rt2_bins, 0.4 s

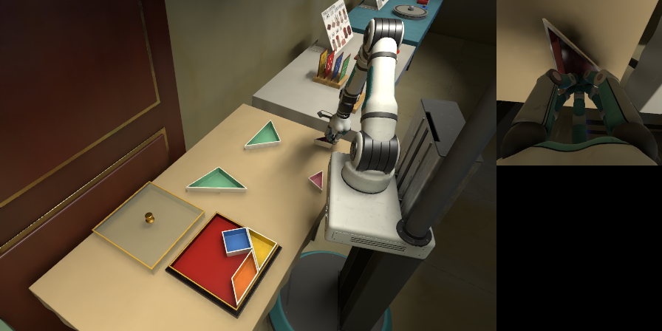R 114 -496 828, 5 -2 -100, -91 -41 -4, 2, tips 0 -14 146, 12 -6 145, 7 7 148, -2 3 149, -10 -3 148. Base. Camera 285 783 1805, 14 -71 -69, -98 -21 2

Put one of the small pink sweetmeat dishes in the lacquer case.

0 159 159 161 128 128 181 243 128 128 128 128 128 128 128 128 128 128 128 128 128 128 128 128 128 128
